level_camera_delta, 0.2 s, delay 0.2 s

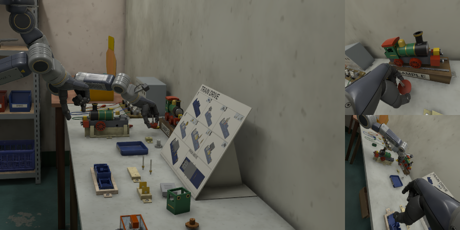R -299 316 1384, 15 98 13, 48 -19 86, 36, tips 15 12 124, 15 82 125, 6 43 74, -10 40 66, -21 39 60. L -66 464 1871, 29 95 -8, -57 10 -82, 23, tips 15 -20 124, 15 -72 125, 6 -43 67, -10 -40 60, -21 -40 54. Base. Camera 517, 1 22 98, 100 -5 0

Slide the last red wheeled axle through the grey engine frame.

R515503537518519535500t500500500i500499499m500500499r500500500l500500500 L462459450516554486485t501491499i501508499m500499498r500498497l500499499
